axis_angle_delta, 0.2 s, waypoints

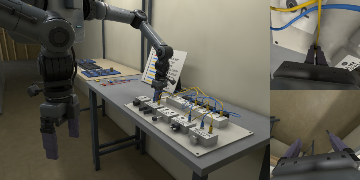R 261 -383 157, 0 0 -100, 0 100 0, 94. L 416 395 27, -9 7 -99, -56 -83 -1, 11. Base. Camera 549 -805 456, -21 93 -30, 97 23 1

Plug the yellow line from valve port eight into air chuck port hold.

right position: 0.0 0.0 0.0
left position: 0.2 -0.6 3.1; rotation: -0.66 -0.75 0.00 2.1; gripper: 0.0
base: 0.0 0.0 0.0
